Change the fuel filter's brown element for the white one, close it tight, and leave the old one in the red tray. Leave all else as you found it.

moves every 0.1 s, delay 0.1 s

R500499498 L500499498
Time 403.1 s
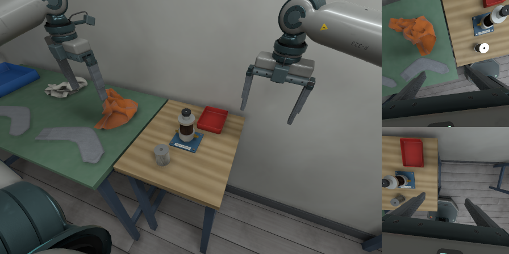C543 R556588361500600500588500452128e610532296 L413585386500600500588500453128e360542324 E528543

B500503504
B501511516
R499499499 L499499499 B503522532
B504532546
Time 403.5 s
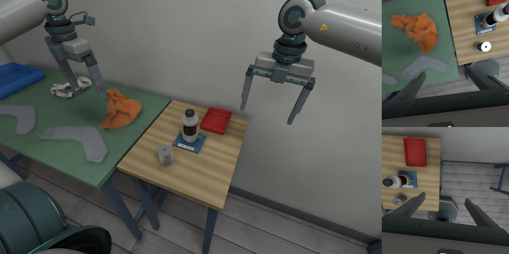C543 R555588361499600500588501452128e610532295 L412584386499600500588501452128e360542325 E528543

B504541558
B504547567
B504550572
B504550572
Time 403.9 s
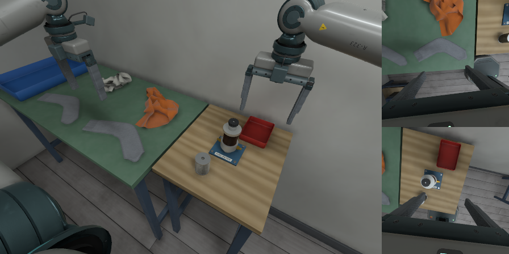C543 R555588361500600500588500452128e613532291 L412585386500600499588500453128e364542325 E528543

B504547569
B504542562
B503535552
B503526538
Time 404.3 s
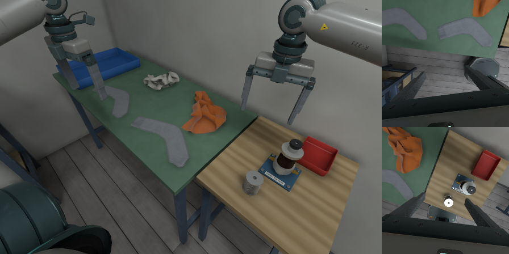C543 R556588360500600499588499452128e614532291 L413585385500600500588499453128e364542324 E528543

B502515523
hold
hold
hold
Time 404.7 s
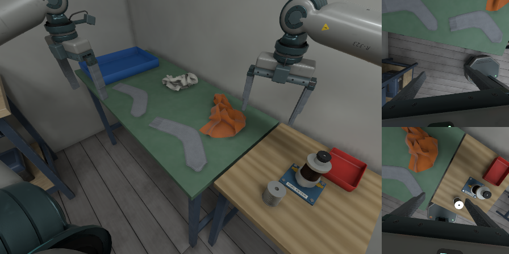C543 R557588360500600500588499452128e611532295 L414585385500600500588500452128e361542323 E528543

R499499499
hold
hold
hold
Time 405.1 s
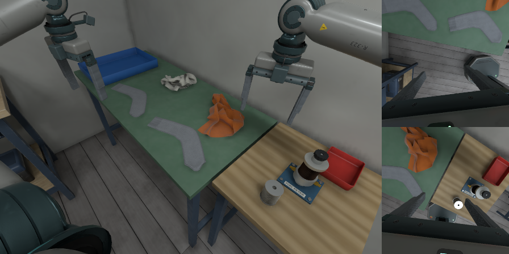C543 R555588361500600500588500453128e610532296 L412585386500600500588500453128e360542323 E528543

hold
hold
hold
hold
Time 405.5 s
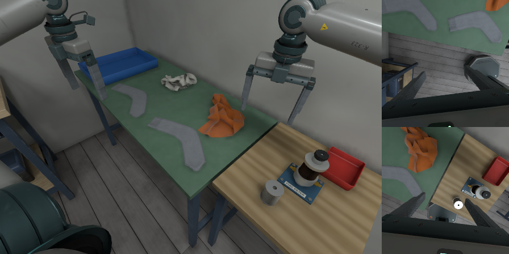C543 R556588361500600500588500452128e610532296 L413584386500600500588500453128e360542324 E528543

hold
hold
hold
E495500
E475498
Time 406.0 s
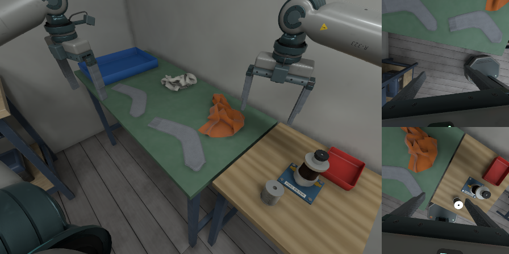C543 R556588361500600500588500452128e610532296 L413585386500600500588500453128e360542323 E528543

E444496
E410493
E383491
E369490
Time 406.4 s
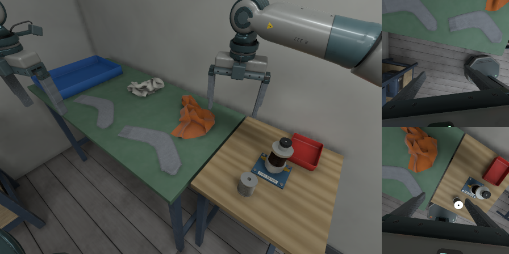C542 R523588371500600500597500475128e591532320 L378585360500600500597500475128e342542287 E514542

E370490
E388491
E419494
hold
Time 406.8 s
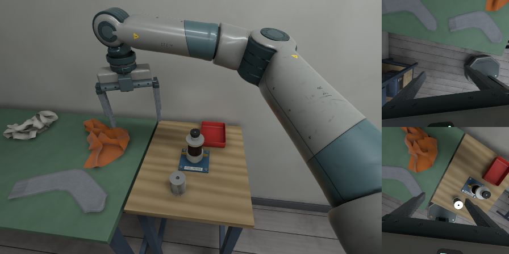C539 R445589362500600500595500531128e529533356 L328586275500600500595500531128e336543194 E482540

hold
hold
hold
hold
hold
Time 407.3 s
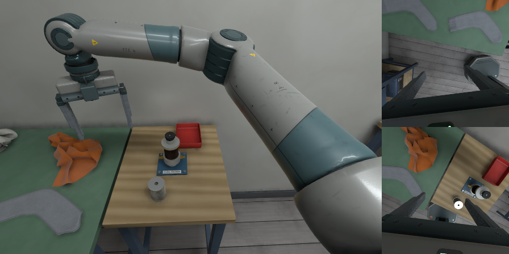C539 R435589357500600500593500537128e520533357 L325586263500600500593500538128e339543183 E478539

hold
R512500500500501500460 L510500505500503500460
R524502500500502500460 L520501513500506500460
R542504502500504500460 L535502524500511500461e497485518
R557506503500505500483 L547503534500514500500e496480526
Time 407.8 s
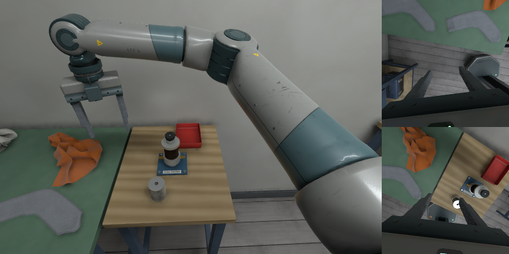C539 R439590358500600500593500536087e523533358 L328586265500600500594500534074e340542184 E478539

R567507504500506500500 L556504540500517500500e496475533
R572507503500506500500 L560505543500519500500e497469539
R574508503499506500500 L561506544501520500500e498470544
R575508502499506500500 L562506544501520499500e499473549
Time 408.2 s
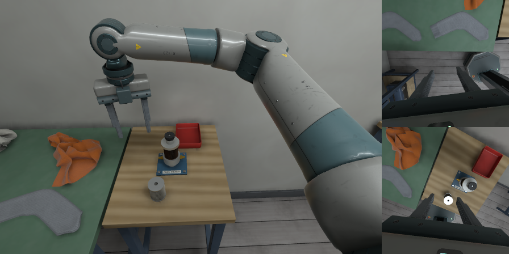C539 R458592359500600501595500531072e540535362 L344588277499600499599501517071e338535192 E478539

R575508502499507500500 L562506544501519499500
R575508503500507500500 L562506544500519499500
R575508503500507499500 L562506544500520499500
R575508503500506499500 L562506545501520499500e511472565
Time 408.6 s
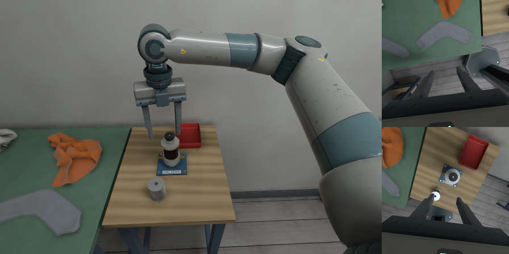C539 R481595360499600500597501524072e563538363 L362590291499600499600501496071e338526208 E478539

R575508503499506499500 L563506545501520499500
R575508503499506500500e570509480 L562506544501520500500
R575508503499507500500e572508475 L562505544501519500500
R575508503500507500500 L562505544501519499500
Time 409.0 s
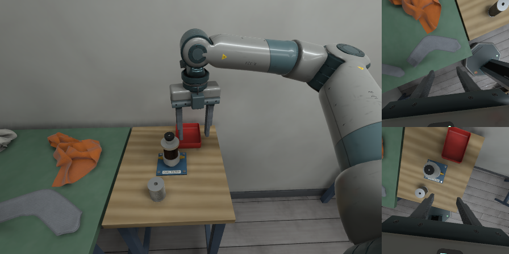C539 R504598361499600500598501517072e586541358 L381592305499600499597500475071e341518228 E478539

R575508502500507499500 L562506544501519499500
R574508502500506499500 L561506544501520499500e531490570
R572508502500506499500 L561506544500520500500e534491569
R568507502500506499500 L561506544500520500500e538493568
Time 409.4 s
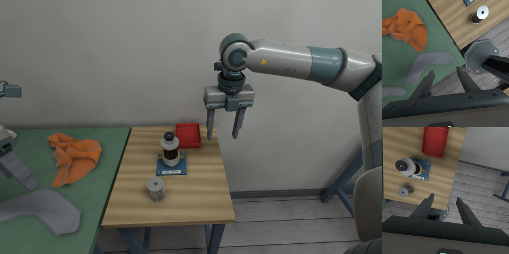C539 R527600362499600500599501510072e608544348 L400594319500600499589500455071e349513249 E478539

R556506502500505500500 L561506544501519500500e540497565
R542504501500504500500 L561506544501519499500e542501562
R525502500 L560506544501519499500e544504560
L559507544501520499500e547507558
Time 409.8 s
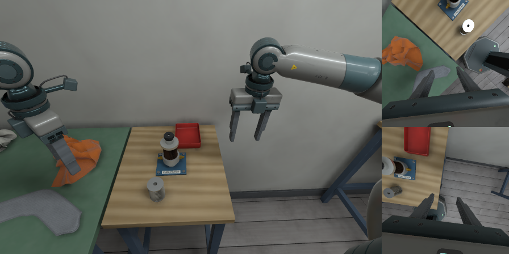C539 R544602363499600500600501505072e623547337 L418596333499600499578500437071e361511270 E478539

L559506544501520499500e549509555
L559506544501520499500e551512553
L560506543501519500500e554512550
L560506543501519500500e556515548
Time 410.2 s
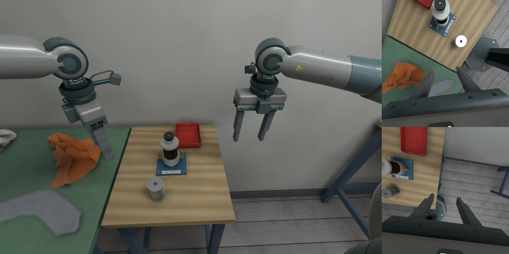C539 R546603363499600500600501504072e626547335 L437598347500600499563499422071e376513287 E478539

L561506543501519500500e559517545
L560506544501520499500e561519542
L560506543501520499500e563521539
L558506542501519499500e565521535
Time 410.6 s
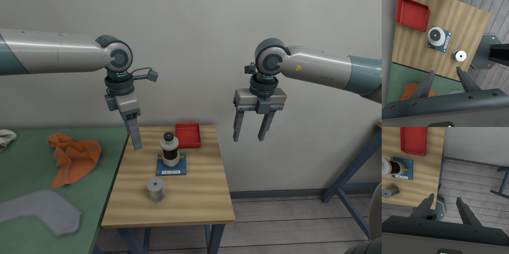C539 R546603363499600500600501504072e625547335 L456600361500600499545499411071e394517301 E478539

L553505538501518500500
L545504533501516500500
L535505525501513500500
L525507518501509500500
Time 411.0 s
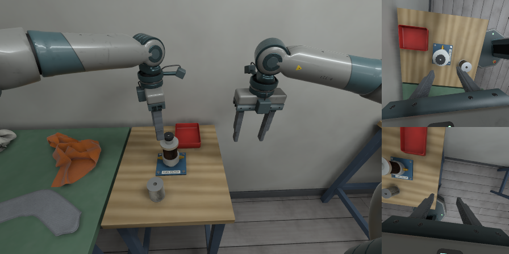C539 R545603363499600500600501504072e625547335 L472602373500600499527499404071e413523311 E478539

L516513512
L510517507
L506514504
hold
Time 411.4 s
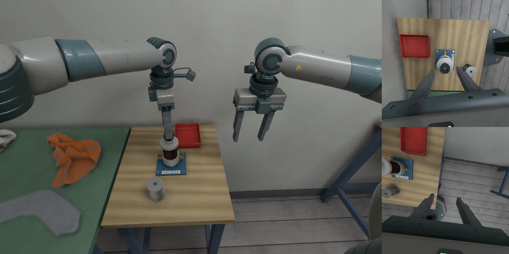C539 R545603363499600500600501504072e625547335 L478607377499600499521499402071e422529314 E478539

hold
hold
L499499498
hold
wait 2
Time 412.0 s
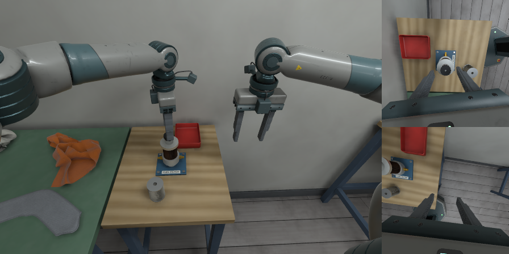C539 R545603363499600500600501504072e625547335 L478608378499600499521500402071e422529315 E478539

R499498498 L499498498
L499498497
hold
R499498498
L499498498
hold
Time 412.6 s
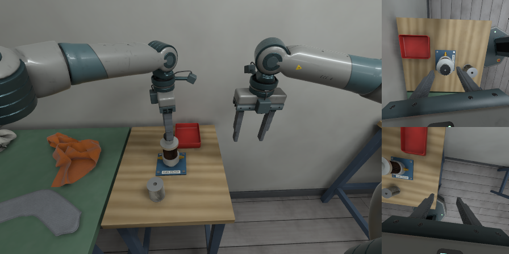C539 R545602362499600500600501504072e625547335 L478608377499600499521500402071e422529314 E478539

hold
L499507498501500500483
L499515498e501508502
L499521498e502511503
L499520499500500499500
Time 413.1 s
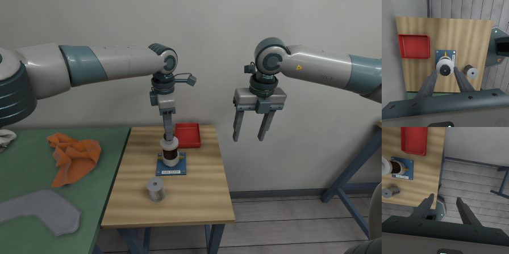C539 R545602362499600500600501504072e625547335 L478610377499600500521500402054e421530315 E478539

L499514498
hold
hold
L499500498500500500471
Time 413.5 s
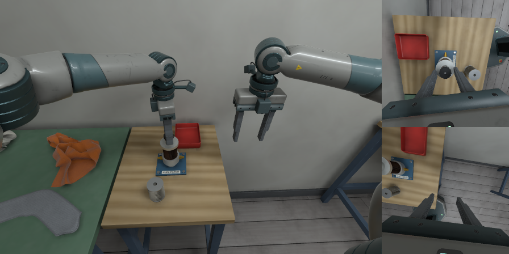C539 R545602362499600500600501504072e625547335 L478615377500600500521500402054e421533315 E478539

hold
hold
hold
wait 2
L500499498500479500500
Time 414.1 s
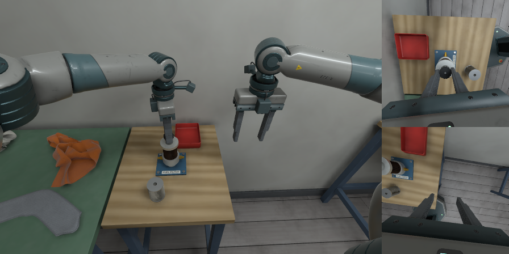C539 R545602362499600500600501504072e625547335 L478615377500600500521500402036e421533315 E478539

L500499498500458500500e507496501
L500499498500440500500
L499499498500432500500e509490500
L499499498500429500500
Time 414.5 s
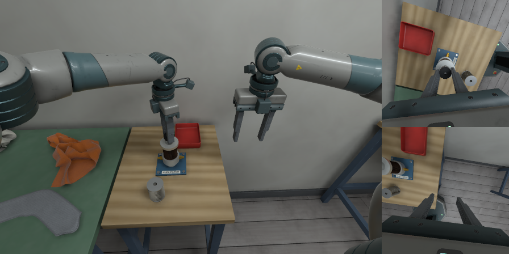C539 R545602362499600500600501504072e625547335 L478615377500600500551500414036e421531315 E478539

L499498498500429500500
L499498498500429500500e509490499
L499498498500429500500
L499498498500429500500e511489499
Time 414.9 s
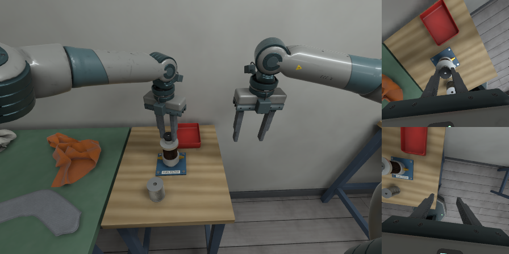C539 R545602362499600500600501504072e625547335 L478615377500600500598500482036e423526314 E478539

L499498498500429500500
L499498498500429500500e513488499
L499498498500429500500
L499498498500429500500
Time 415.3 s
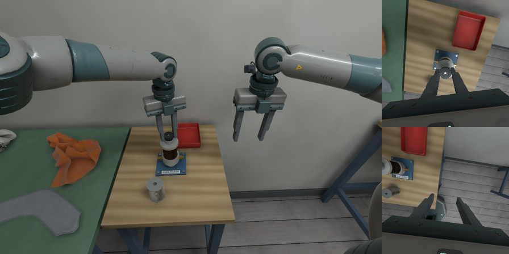C539 R545602362499600500600501504072e625547335 L478615377500600500588500547036e425523313 E478539

L499498498500429500500e513489498
L499498498500430500500
L499498498500431500500
L499498498500431500500
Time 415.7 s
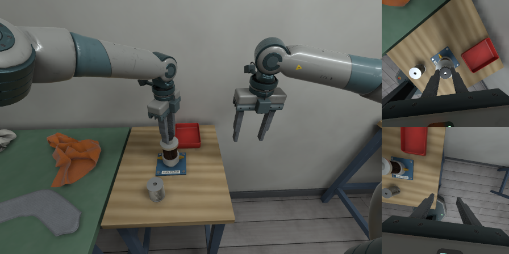C539 R545602362499600500600501504072e625547335 L478615377500600500523500597036e429518312 E478539

L499498498500433500500
L499498498500448500500
L499498498500468500500
hold
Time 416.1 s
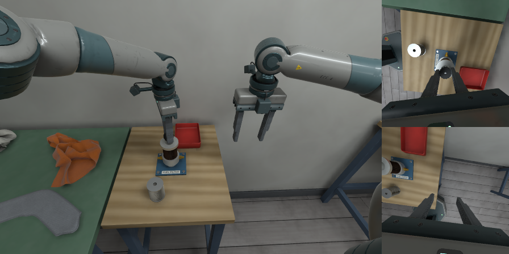C539 R545602362499600500600501504072e625547335 L478615377500600500463500593036e432516312 E478539

hold
hold
hold
L499499498500523500512e488518505
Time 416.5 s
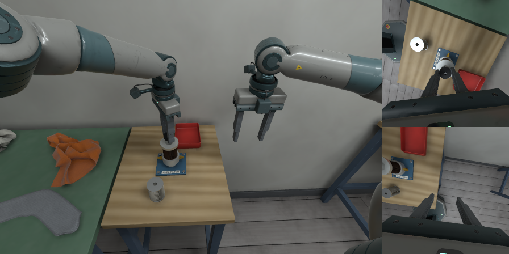C539 R545602362499600500600501504072e625547335 L478615377500600500452500587036e432515312 E478539

L499499498500546500500
L499498498500564500500
L498499499501572500500e487521505
L499499499501574500500
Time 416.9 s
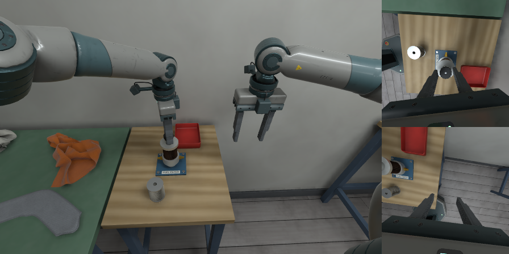C539 R545602362499600500600501504072e625547335 L478615377500600500485500599048e428520313 E478539

L500499499500575500500
L500498499500576500500e493519504
L499499498500576500500
L499499499500576500500e496516503
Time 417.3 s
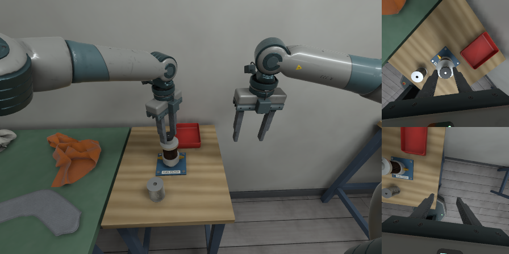C539 R545602362499600500600501504072e625547335 L478615377500600500561500579048e424525314 E478539

L499500498500576500500
L499499499500576500500e498515503
L499499498500576500500
L500499499500576500500
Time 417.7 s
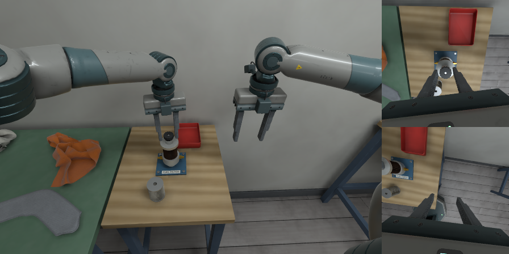C539 R545602362499600500600501504072e625547335 L478615377500600500600500510048e422529315 E478539

L500499498500575500500e499513502
L500499498500575500500
L499499498501576500500
L500499499501576500500e500511502
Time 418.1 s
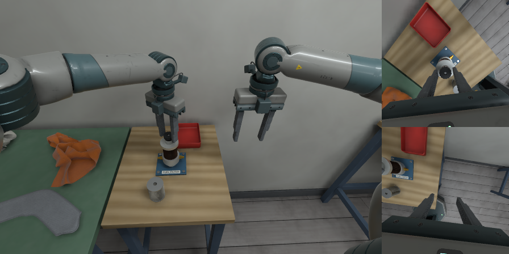C539 R545602362499600500600501504072e625547335 L478615377500600500576500435048e421533315 E478539

L499499499501576500500
L499499499500576500500
L499499499500576500500e502509502
L499499498500576500500
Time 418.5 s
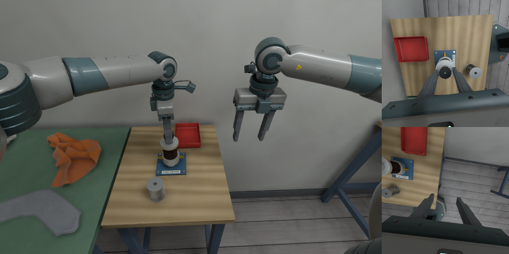C539 R545602362499600500600501504072e625547335 L478614377500600500494500400048e419537316 E478539

L499499498501576500500
L500499498501576500500e501509502
L500499499501576500500
L500499499500576500500
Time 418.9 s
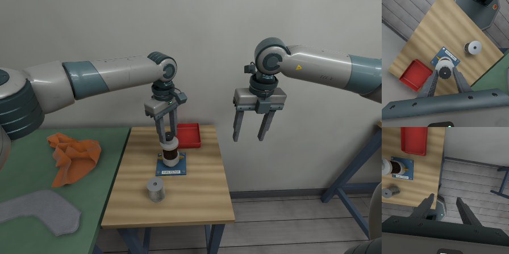C539 R545602362499600500600501504072e625547335 L478615377500600500430500428048e419539316 E478539

L499499498500576500500e501508501
L499499499500575500500
L499499498500572500500
L500499498500553500500e503505501
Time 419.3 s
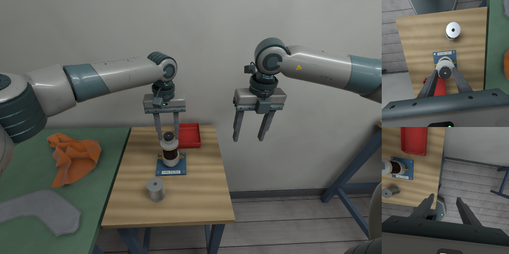C539 R545602362499600500600501504072e625547335 L478615377500600500401500512048e418542316 E478539

L500499498500528500478
L500499499501490500500
L499498499501459500500e502497500
L499498499500437500500
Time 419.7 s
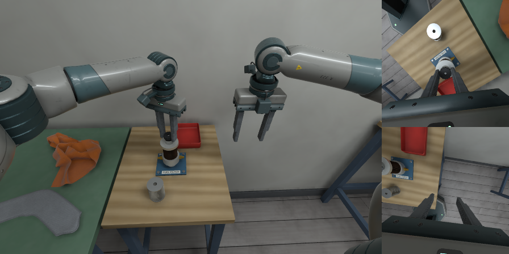C539 R545602362499600500600501504072e625547335 L478615377500600500409500541036e418542316 E478539

L499498499500427500500e504495500
L499498499500424500500
L499498499500423500500e505492500
L499498499500422500500
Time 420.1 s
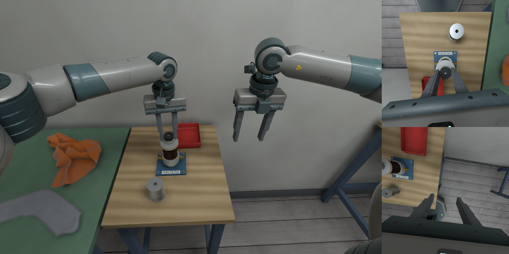C539 R545602362499600500600501504072e625547335 L478615377500600500407500462036e419540316 E478539

L499498499500422500500
L499498499500422500500e505493500
L499498499500422500500
L498498499500422500500
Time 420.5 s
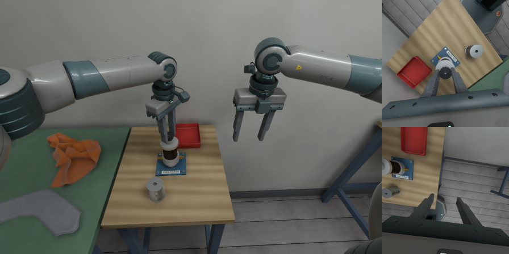C539 R545602362499600500600501504072e625547335 L478615377500600500456500410036e419538316 E478539

L498498498500422500500e505491500
L498498498500422500500
L498498498500422500500
L498498498500422500500e507490500
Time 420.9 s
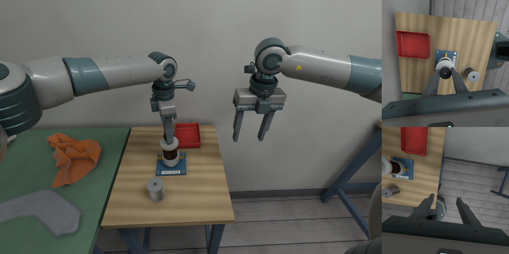C539 R545603362499600500600501504072e625547335 L478615377500600500547500411036e420535315 E478539

L499498498500422500500
L499498498500422500500
L499498498500422500500e508489499
L499498497500422500500
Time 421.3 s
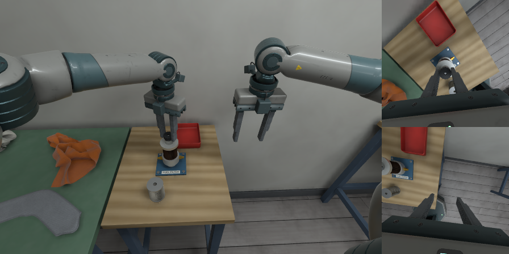C539 R545602362499600500600501504072e625547335 L478615377500600500594500465036e421532315 E478539

L499498497500422500500
L499498497500422500500e510488499
L499498497500422500500
L499498497500422500500e512487499
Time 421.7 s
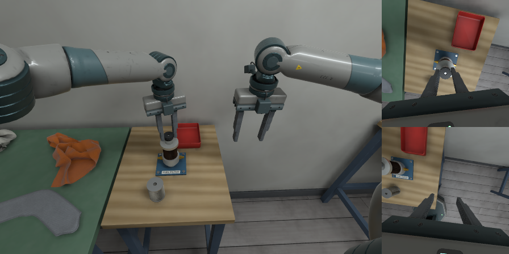C539 R545602362499600500600501504072e625547335 L478614377500600500583500555036e423526314 E478539

L499498498500422500500
L500498498500422500500e515487499
L500498498500422500500
L500498498500421500500e516486498
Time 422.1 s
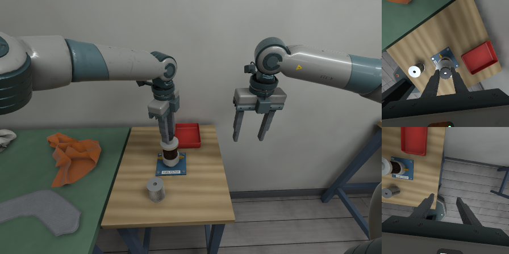C539 R545602362499600500600501504072e625547335 L478615377500600500515500599036e426522313 E478539

L500498498500425500500
L500498498500445500500
L500498498500468500500
hold
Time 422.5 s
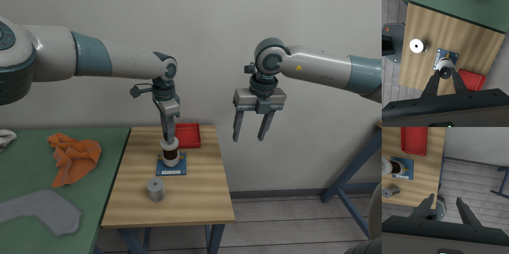C539 R545603362499600500600501504072e625547335 L478615377500600500449500586036e429519313 E478539

hold
hold
hold
L500498498500523500512e499507502
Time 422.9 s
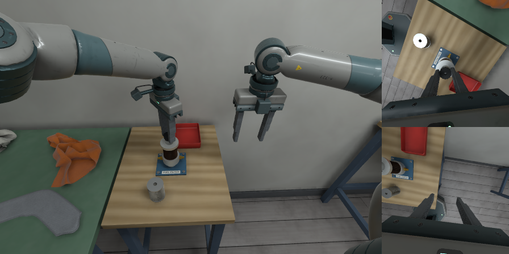C539 R545603362499600500600501504072e625547335 L478615377500600500439500579036e430518312 E478539

L500498498500546500500
L499499499500565500500e492516504
L498500499500573500500
L498499499500576500500e491518504
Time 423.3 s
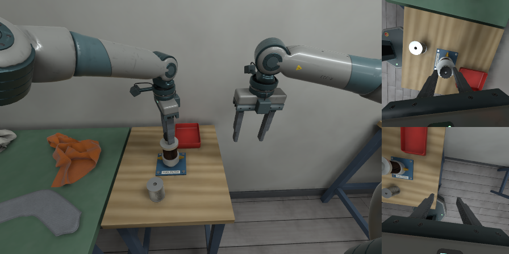C539 R545602362499600500600501504072e625547335 L478614377500600500471500596048e428520313 E478539

L499499498500577500500
L499499498500577500500e493518504
L500499498500577500500
L499499499500577500500e496517504
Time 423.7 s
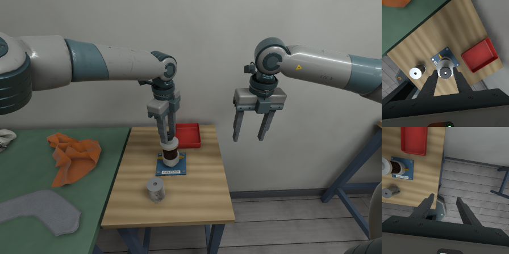C539 R545602362499600500600501504072e625547335 L478614377500600500550500586048e424524314 E478539

L499499499500577500500
L499499499500578500500e498516504
L499499498500578500500
L500499498500578500500e499514503
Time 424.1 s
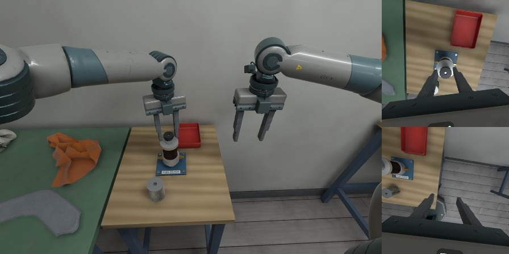C539 R545602362499600500600501504072e625547335 L478614377500600500598500521048e422529314 E478539

L500499498500577500500
L500499499500577500500
L499499499501577500500e499512502
L499499499501577500500
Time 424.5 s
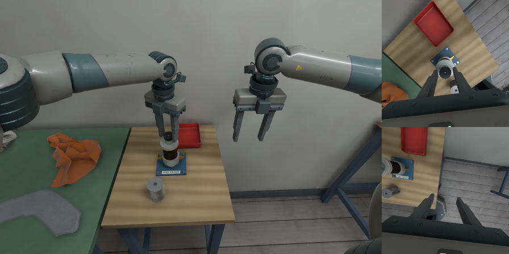C539 R545603362499600500600501504072e625547335 L478615377500600500581499442048e420533315 E478539

L499500498501578500500
L500499498500578500500e502510502
L499499499500578500500
L499499499500577500500
